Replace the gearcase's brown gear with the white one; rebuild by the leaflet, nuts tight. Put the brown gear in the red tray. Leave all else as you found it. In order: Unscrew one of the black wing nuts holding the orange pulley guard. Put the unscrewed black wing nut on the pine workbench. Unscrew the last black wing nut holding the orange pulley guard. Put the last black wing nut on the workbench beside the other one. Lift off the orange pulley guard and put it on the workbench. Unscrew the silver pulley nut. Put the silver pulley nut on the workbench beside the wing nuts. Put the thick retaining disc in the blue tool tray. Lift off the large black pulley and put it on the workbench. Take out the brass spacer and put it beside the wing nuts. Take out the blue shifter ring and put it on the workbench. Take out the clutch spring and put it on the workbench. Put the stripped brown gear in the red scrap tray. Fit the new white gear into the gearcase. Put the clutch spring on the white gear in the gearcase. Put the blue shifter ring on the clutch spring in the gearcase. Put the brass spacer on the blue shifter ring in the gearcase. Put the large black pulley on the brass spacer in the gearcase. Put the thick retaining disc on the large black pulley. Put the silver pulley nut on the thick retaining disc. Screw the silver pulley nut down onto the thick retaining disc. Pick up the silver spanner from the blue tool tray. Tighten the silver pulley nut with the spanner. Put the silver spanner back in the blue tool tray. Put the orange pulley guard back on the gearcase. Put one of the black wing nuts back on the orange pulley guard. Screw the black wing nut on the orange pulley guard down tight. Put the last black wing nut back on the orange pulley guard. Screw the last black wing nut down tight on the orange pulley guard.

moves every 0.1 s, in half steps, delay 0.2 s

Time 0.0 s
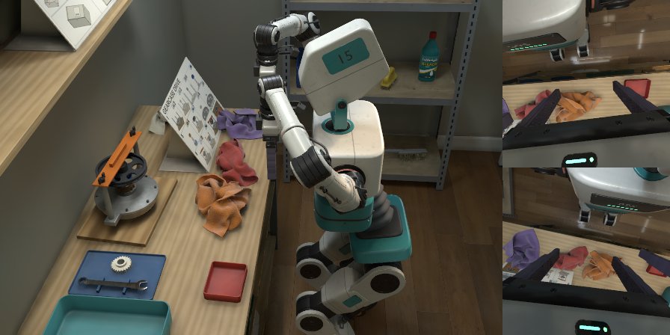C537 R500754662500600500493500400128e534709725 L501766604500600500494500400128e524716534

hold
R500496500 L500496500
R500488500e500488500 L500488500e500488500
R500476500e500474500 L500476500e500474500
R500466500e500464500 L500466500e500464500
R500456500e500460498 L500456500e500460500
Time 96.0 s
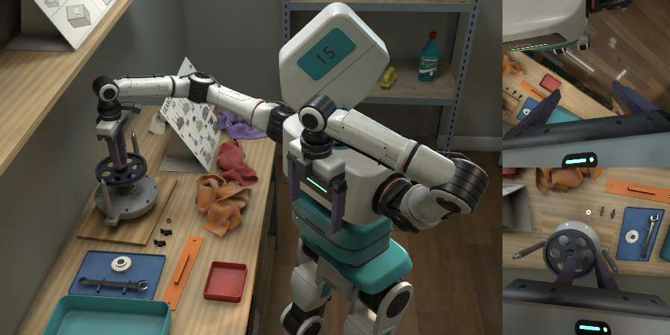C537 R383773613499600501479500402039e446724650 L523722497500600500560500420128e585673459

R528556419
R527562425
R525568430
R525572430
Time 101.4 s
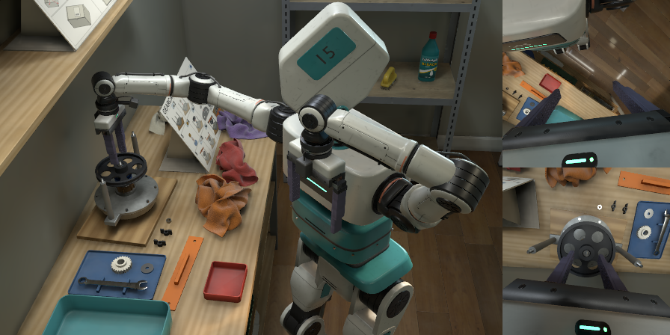C537 R377774631500600499478499402058e447725651 L523721496500600500560500420128e585672459

R498516500e502496502
R498530500
R500538498
R500540500
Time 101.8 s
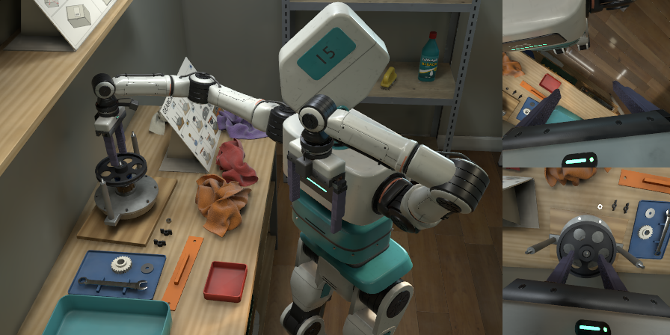C537 R377778631500600500478500402058e448725652 L523722496500600500560500420128e585672459

R500532500
R500522500
R500512500
hold
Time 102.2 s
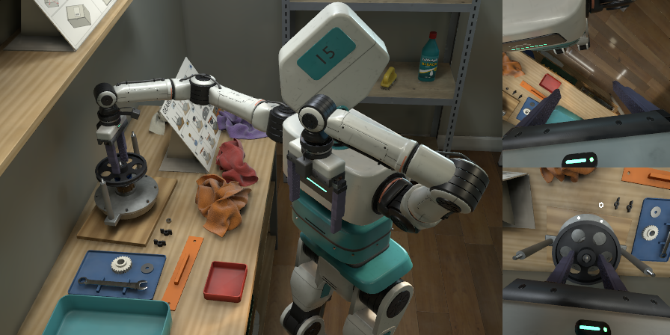C537 R377785631500600500478500402058e448727653 L523721497500600500560500420128e585672459

hold
R500500500500500500477
hold
hold
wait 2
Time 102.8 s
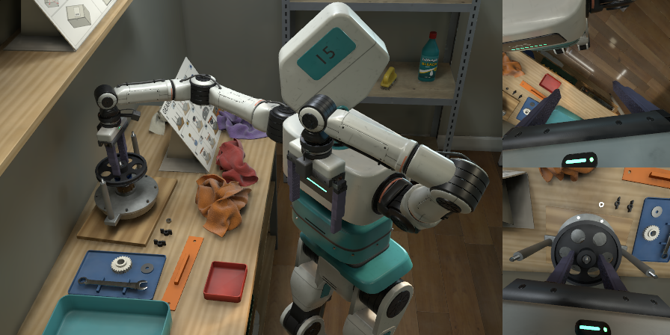C537 R377785631500600500478500402053e448727653 L523722496500600500560500420128e585672459

hold
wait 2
R500476500
R500452500
R502436498
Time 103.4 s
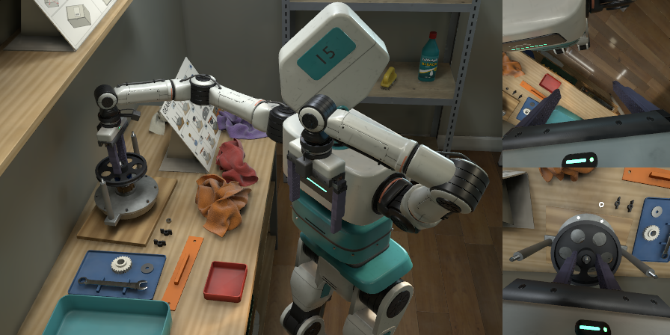C537 R377785631500600500478500402043e448727653 L523722497500600500560500420128e585672459

R504430494
R512438478
R525452458
R539472433
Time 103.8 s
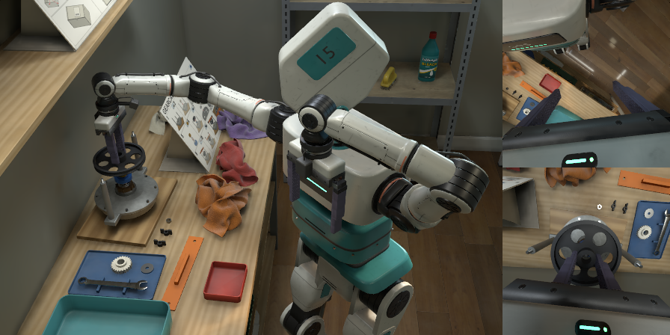C537 R377771630500600499478499402043e447724651 L523721497500600500560500420128e585672459

R548488417
R552498409e502494500
R554500407
R552500407
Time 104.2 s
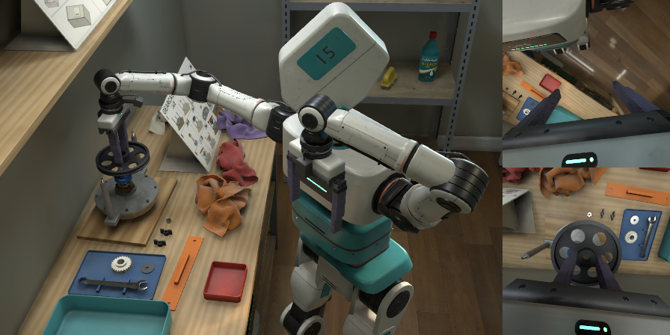C537 R386766614499600500478500402043e447723651 L523721497500600500560500420128e585673459

R552506409
R550518411
R550528411
R550536411
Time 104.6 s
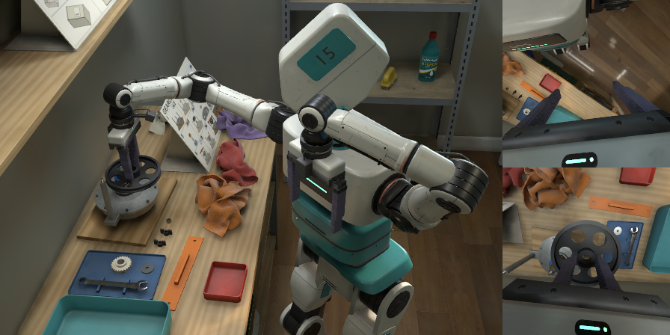C537 R398767594499600500478500402043e445722647 L523721496500600500560500420128e585673459

R550536411
R552536411e479496460
R552534411e477492450
R552534411e477498446
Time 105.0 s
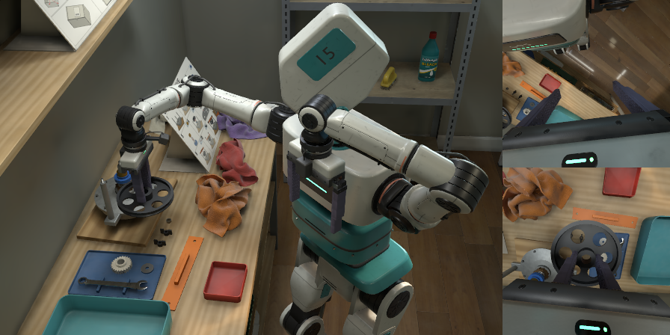C537 R409775575499600500478500402043e441722640 L523721497500600500560500420128e585672459

R550536411e477500438
R550534411e479498432
R550534411500498500500
R550534411
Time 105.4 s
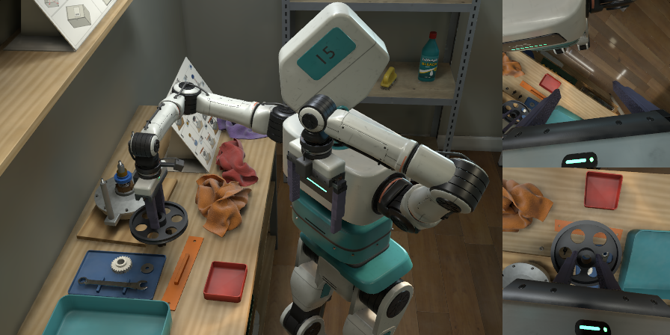C537 R420783555499600500478500402043e435722626 L523721497500600500560500420128e585672459

R550534413
R550534411
R550534411e498506414
R552534411e504506412
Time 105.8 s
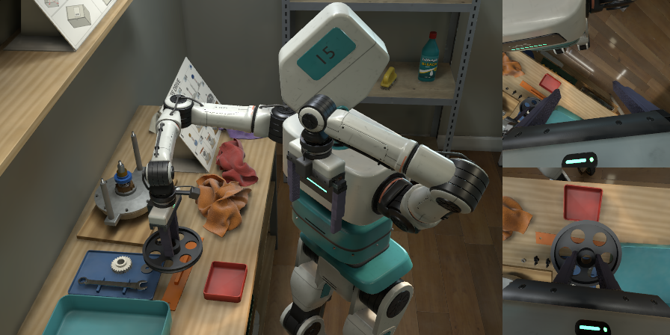C537 R431791535499600501479501402043e432724607 L523722496500600500560500420128e585672459

R550534413e508516414
R550534413e514518412
R548536415e520514416
R541544431498500500500
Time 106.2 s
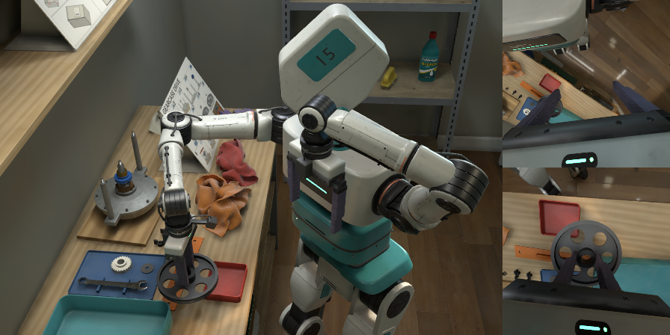C537 R443799516500600501479501402043e435726587 L523721496500600500560500420128e585672459

R529552449
R513570474
R504586492
R498578500
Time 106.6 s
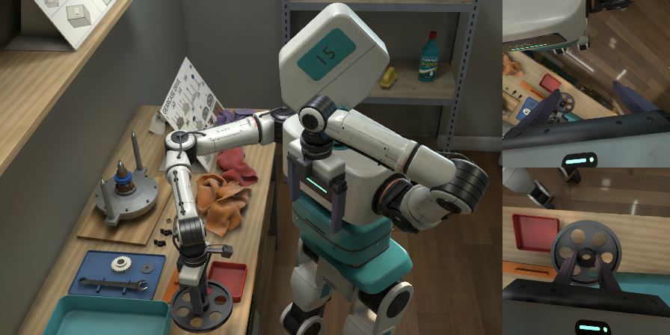C537 R451810502500600501479500402043e439733575 L523721496500600500560500420128e585672459

R498560502
R500540500e504516496
R502528500e504510494
R500512500e502506496
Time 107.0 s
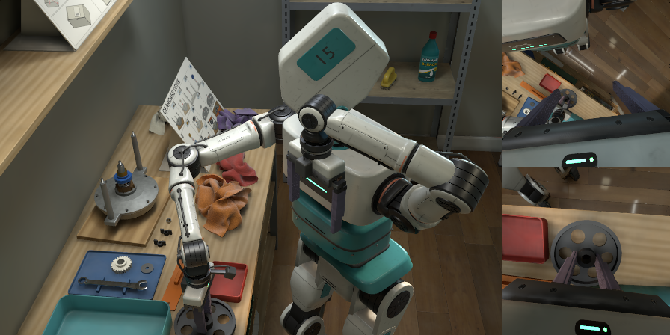C537 R451825502500600500479500402043e440740574 L523721497500600500560500420128e585672459

hold
R498502502
hold
R500502502500500500515
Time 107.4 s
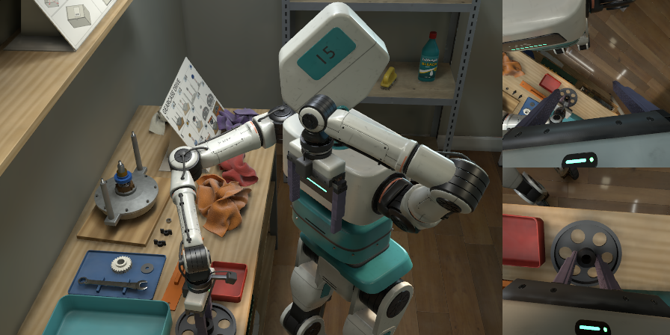C537 R451828502500600500479500402043e440741573 L523722496500600500560500420128e585672459

hold
R500502500
hold
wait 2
R500496500
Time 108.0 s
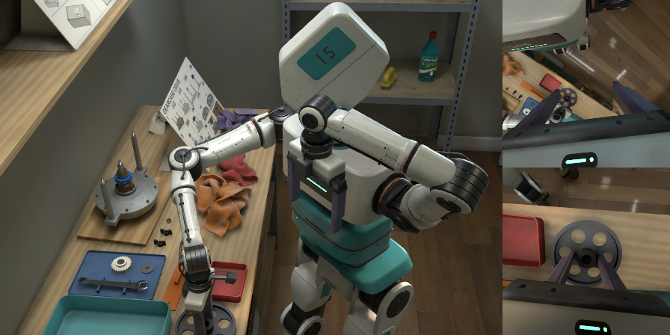C537 R451828502500600500479500402058e440741574 L523722496500600500560500420128e585672459

R500476500
R498452502500500500490
R492438512
R485436530e485462530
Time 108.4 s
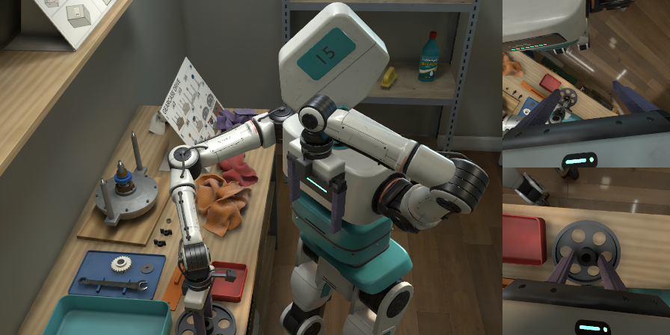C537 R450823502499600500479500402058e439739574 L523722496500600500560500420128e585672459

R469448555e477466558
R455464577e474474581
R450472589e478484592
R448470591e484484594
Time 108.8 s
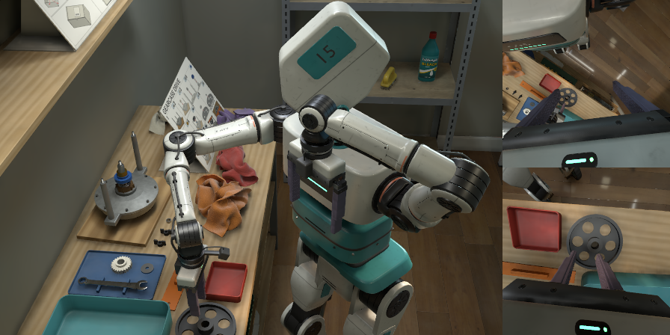C537 R444811513499600499479499402048e434732587 L523722496500600500560500420128e585672459

R448470591e492482590
R448470591e498486592
R448472593e504490588
R446470591e510488586
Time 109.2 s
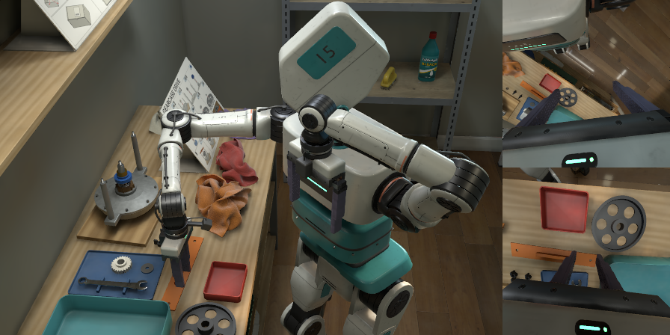C537 R433805533499600499479499402048e432729608 L523722496500600500560500420128e585673459

R448470591e516488584
R448470591
R448470591
R448470591
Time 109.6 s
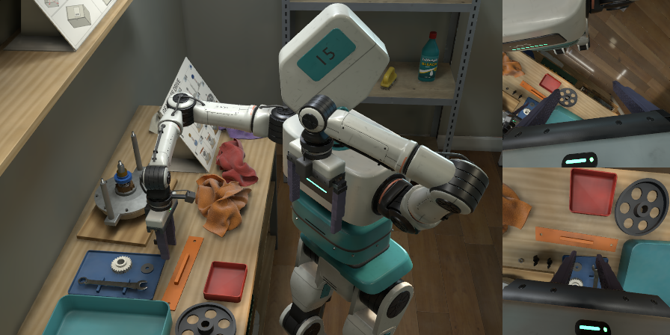C537 R421798554500600499479499402048e436726628 L523722496500600500560500420128e585673459

R448470591
R448470591e527496557
R446470593e527492549
R446470593
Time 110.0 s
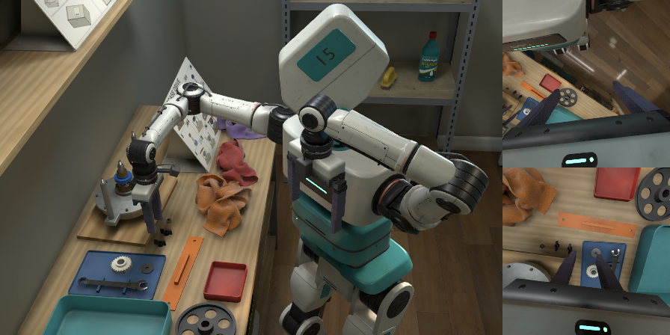C537 R409791574500600499479499402048e441726642 L523721497500600500560500420128e585672459

R448472591
R448470591
R448470591
R448470591
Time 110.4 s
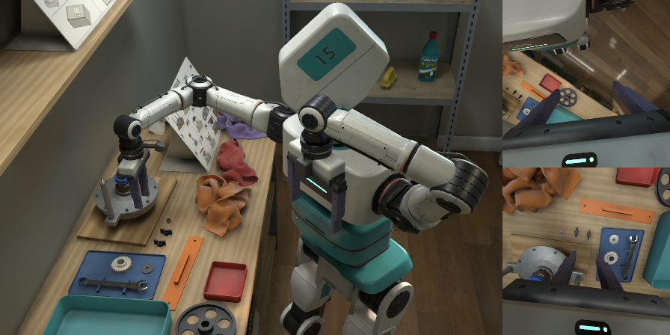C537 R398785594500600499479499402048e447726651 L523722496500600500560500420128e585673459

R446470591
R446472591
R448476591
R450480585
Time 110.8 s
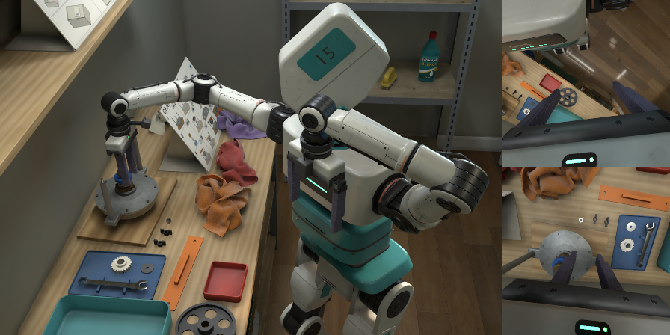C537 R386778615500600499479499402048e449726653 L523721497500600500560500420128e585673459

R459484567e492486488
R473490547
R486496522
R494500506
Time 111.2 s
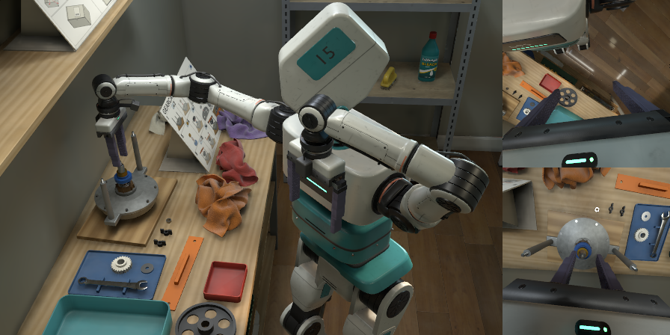C537 R377774630500600499479499402048e447724651 L523721497500600500560500420128e585672459

hold
hold
hold
R500522500
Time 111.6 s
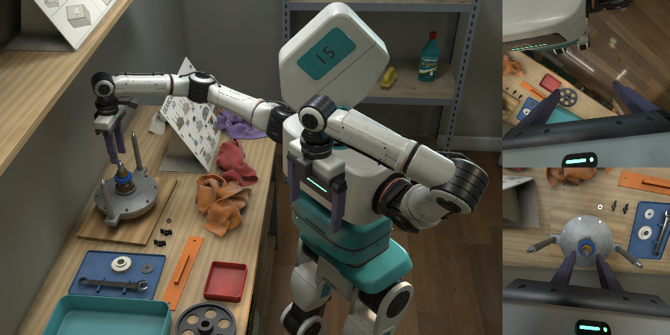C537 R377774631500600500479500402048e447724651 L523722496500600500560500420128e585672459

R500544498
R500558500
R500562500
R500550500
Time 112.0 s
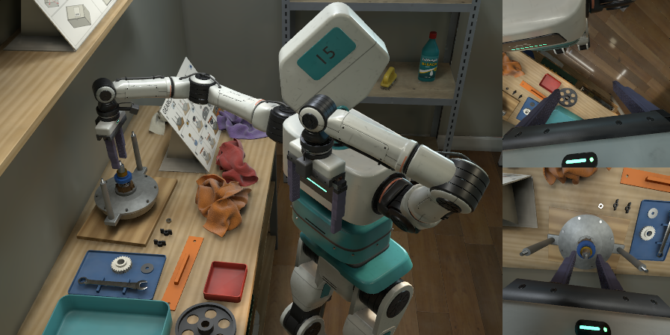C537 R377783631500600500479500402048e448726652 L523721496500600500560500420128e585672459

R500532500
R500516500
hold
hold
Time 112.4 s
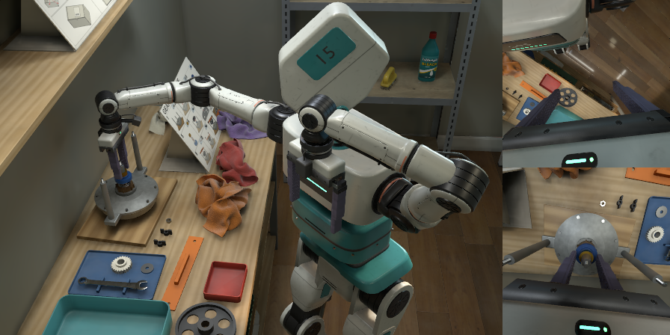C537 R377791631500600500479500402048e448728653 L523721496500600500560500420128e585672459

R500500500500500500480
hold
hold
hold
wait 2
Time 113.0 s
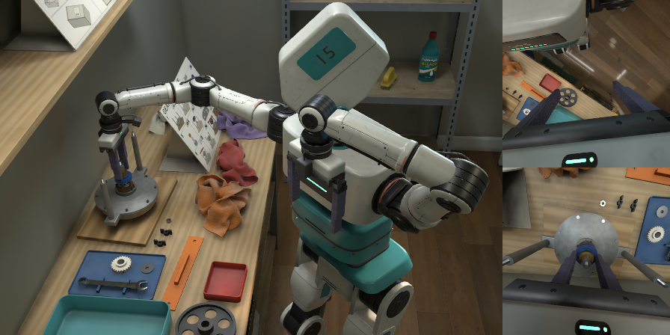C537 R377791631500600500479500402033e448728653 L523722496500600500560500420128e585672459

hold
R500500500500500500494
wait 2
R500478500
R500454500
R500440500
R502436498
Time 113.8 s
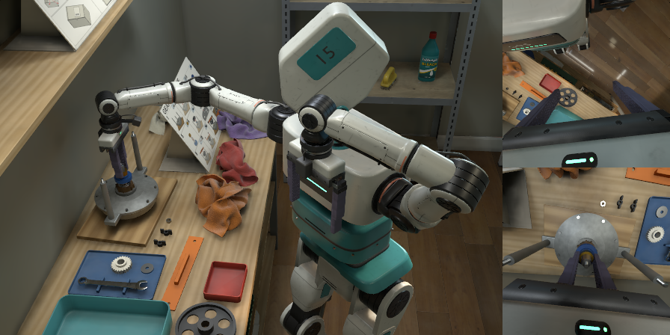C537 R377787631500600500479500402033e448727653 L523722497500600500560500420128e585672459

R506434494
R514438488
R529454473
R541476461
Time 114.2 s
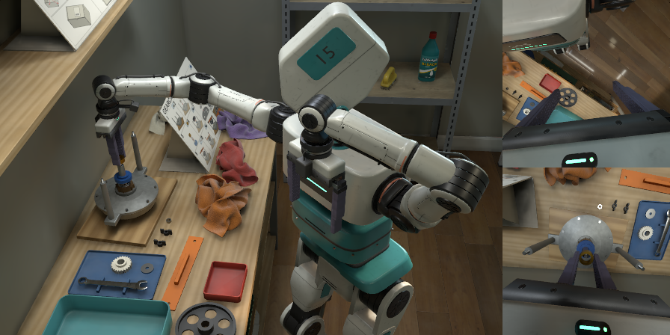C537 R378773630500600500479500402033e447725651 L523722496500600500560500420128e585672459

R547510455
R549542453
R551562453
R553572451
